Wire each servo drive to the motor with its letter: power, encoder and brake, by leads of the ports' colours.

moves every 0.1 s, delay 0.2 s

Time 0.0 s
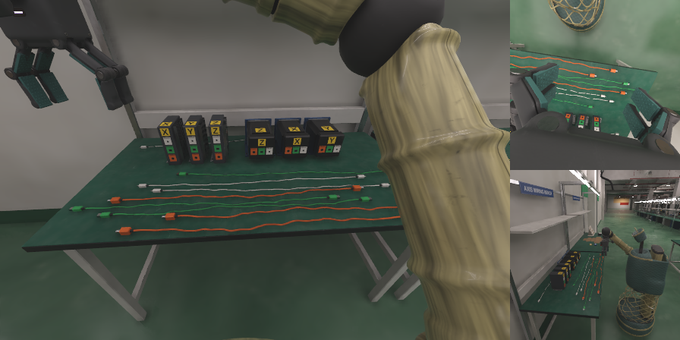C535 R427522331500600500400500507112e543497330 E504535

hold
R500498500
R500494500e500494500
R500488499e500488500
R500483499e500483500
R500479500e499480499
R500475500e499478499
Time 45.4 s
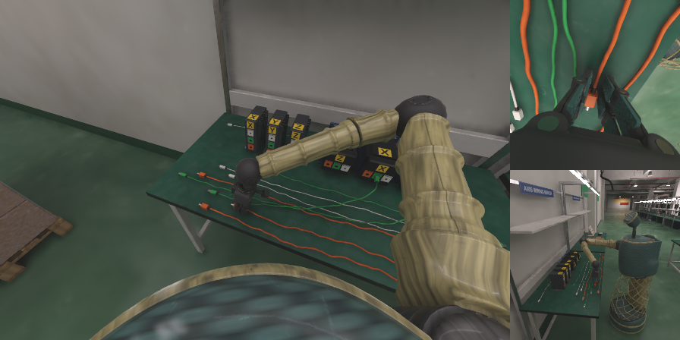C546 R485663351486599506461500408021e606567361 E492547

hold
hold
hold
R501493504
R504480510
R508466517e517481491
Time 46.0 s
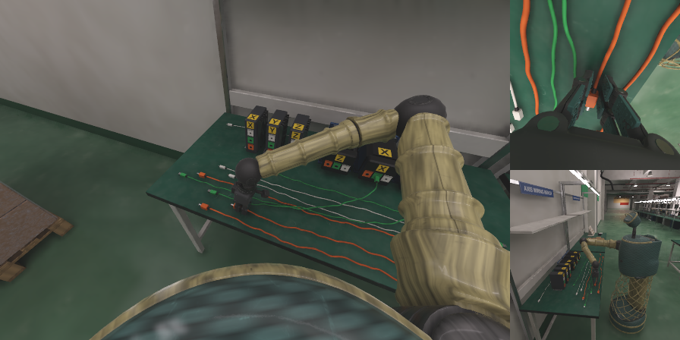C547 R485662352486599506461500408017e607566361 E492547

R511460523e519480489
R516466532e521482487
R518475538500502500500e520488487
R519484537500512500500e517493489
R517492533501523500500e510495493
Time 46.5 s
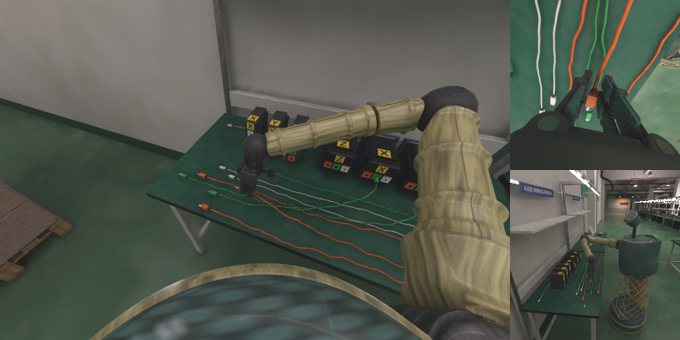C547 R493645367486599506460500408017e617558355 E492547

R515497529501528500500e507497495
R514498527500530499500e505498497
R516500526500531499500e503500498
R517500525501531500500e505500497
R519500523501531500500e504500497
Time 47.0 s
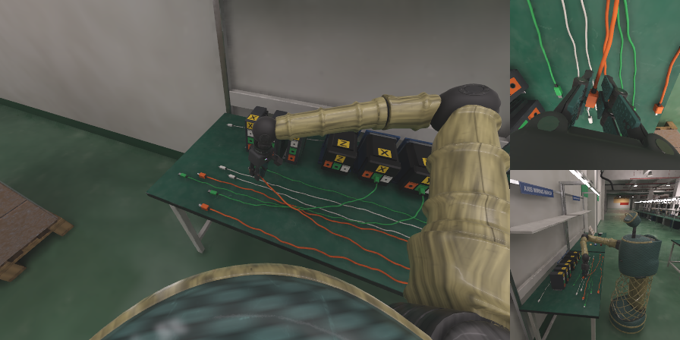C547 R502643383491599512420500440017e621556352 E492547

R521500521500531500500e505498496
R524500517500531500500e508499494
R526499513500531499500e511501493
R528499507500531499500e512502492
R530501503500531500500
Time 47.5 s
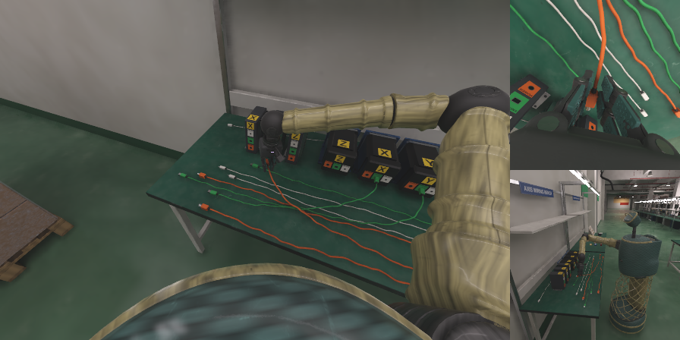C547 R514643394499599515400500496017e626556349 E492547

R532504501500527500500
R535509503500521499500e521505485
R532519509500511499500e517510488
R525527514500503500500e511514493
R516525514
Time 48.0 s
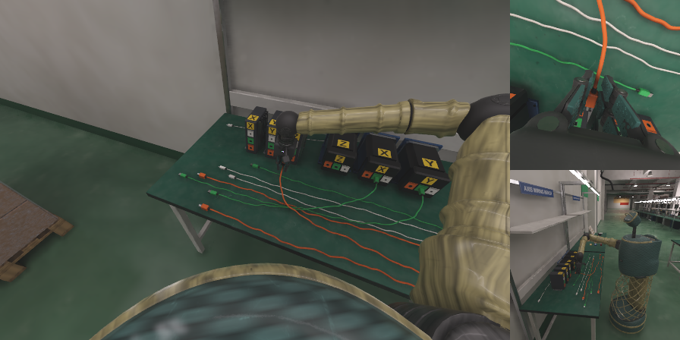C546 R532647397506599514408500539017e635559342 E492547

R508519512
R503510508
R501502506
R501499504
R501499503
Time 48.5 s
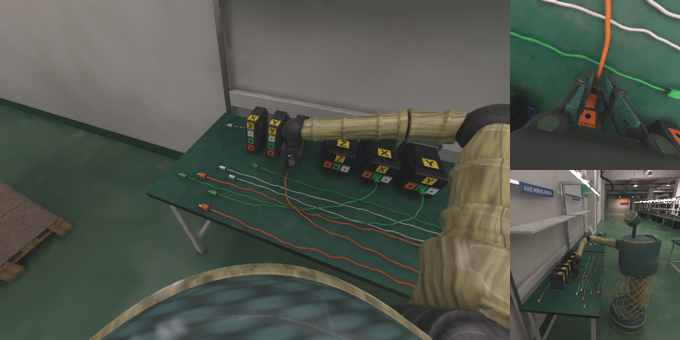C547 R537657403506599514408500539017e636563342 E492547

hold
R499499501
hold
hold
hold
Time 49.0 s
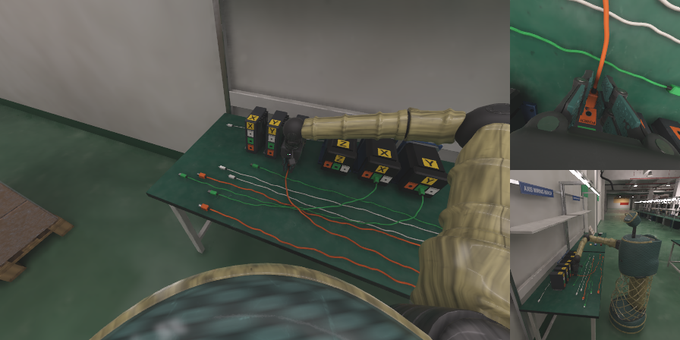C547 R538656404506599514408500539017e636563342 E492547

R499499500
R498499502
R497499504
R497499505
R500499505
R502499505
R502500505
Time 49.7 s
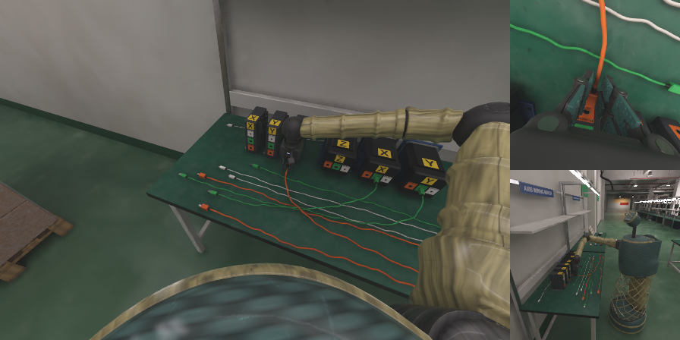C547 R537656406506599514408500539017e634562343 E492547

R502500505
R502500505e500503500
R501499506e499504501
R501499507
R502500508
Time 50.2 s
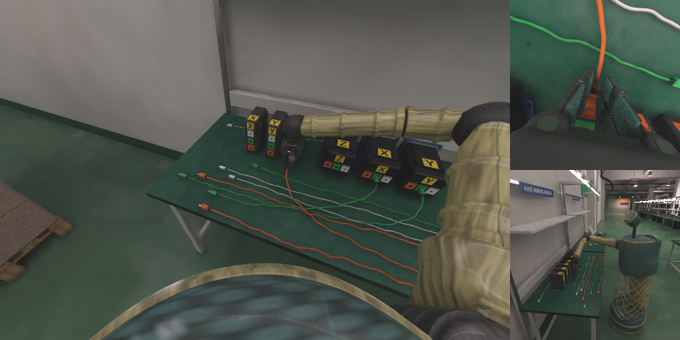C546 R538656408506599513408500539017e634563343 E492547

R502500507
R502500509
R503500511
R504500512
R504500511
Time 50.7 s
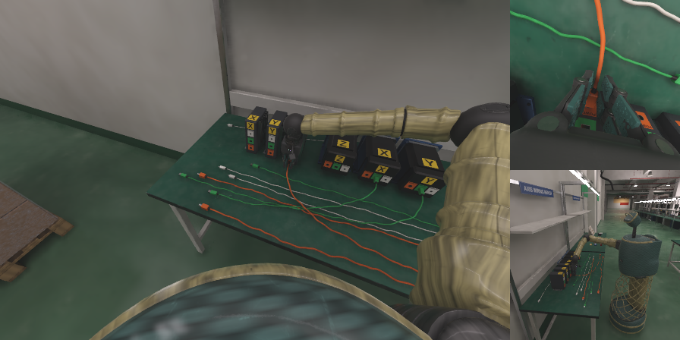C546 R539656410506599513408500539017e634563344 E492547

R505500513
R500501501500500500500
R499501501502501500500
hold
R500500502
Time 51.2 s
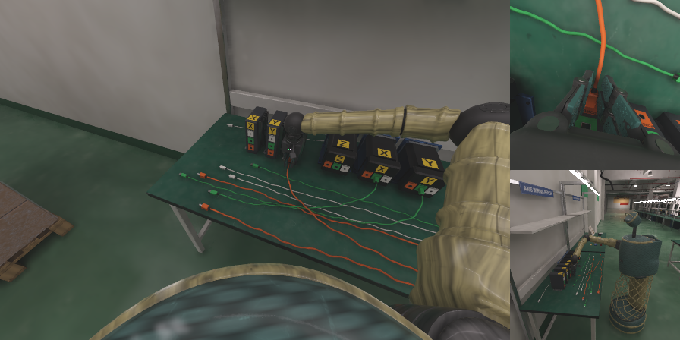C547 R539656410505599512408500538017e634562343 E492547

hold
hold
R499499501501500499500
R499499500
hold
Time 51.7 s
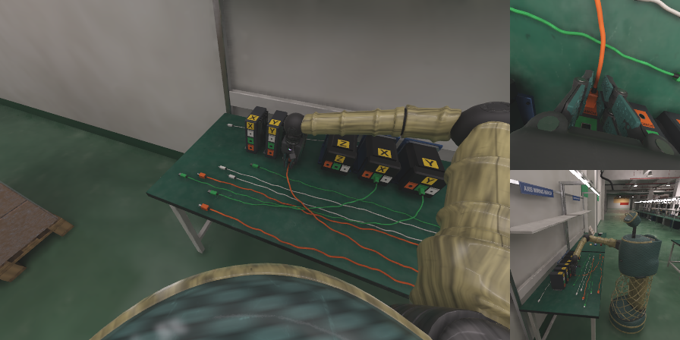C546 R539656410506599513408500539017e634562344 E492547

R499499500501500500500
hold
hold
R499499500501500500510
hold
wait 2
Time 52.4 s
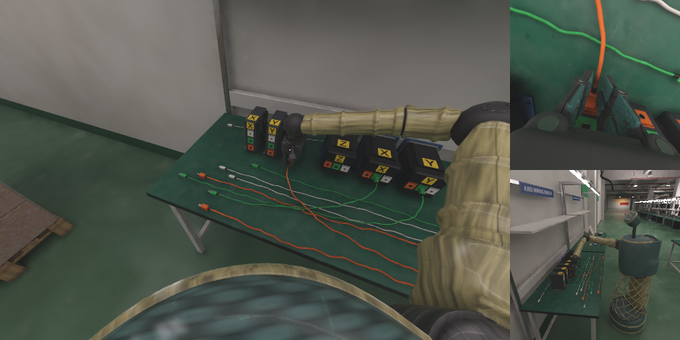C547 R539656410506599514408500539028e634562343 E492547

hold
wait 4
R497490494
R494478488500500500532
R490470485500497500500e503490496
R486468486500493500500e501488497
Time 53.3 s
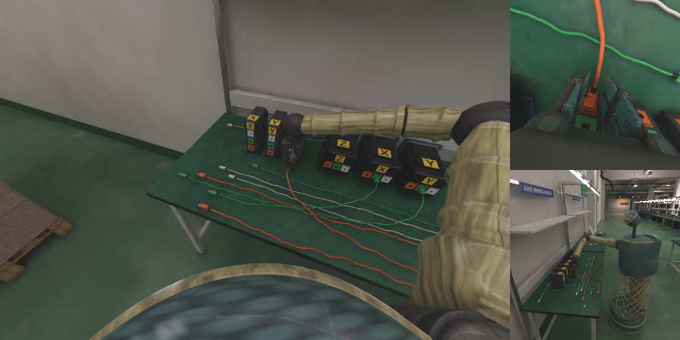C547 R538653408506599514408500539028e634560342 E492547

R481473491500483500500e496489501
R476480496500474500500e492492505
R473488502500470500500e487494509
R471494507500469500500e484498512
R471500510500470500500e482503514
